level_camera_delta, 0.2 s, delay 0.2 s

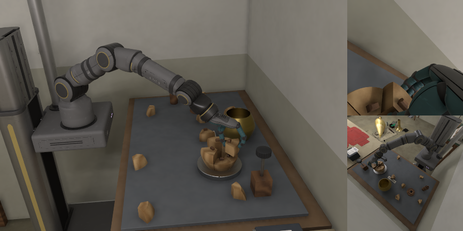R 158 576 900, 16 98 -6, 91 -17 -37, 37, tips 13 13 105, 18 63 106, 3 63 105. Base. Camera 694, -2 46 89, 100 5 0

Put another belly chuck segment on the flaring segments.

R499514501500500500485t501512498i499492499m500496499
